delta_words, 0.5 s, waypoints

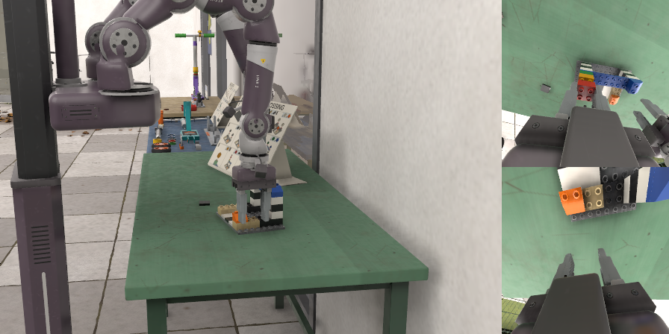R 5 416 1330, -1 100 0, 94 1 35, 48. L 17 319 1568, 0 100 0, 34 0 -94, 31. Base. Camera 480, 0 22 98, 100 0 0

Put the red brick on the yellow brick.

L down 10 close 10 B500500500
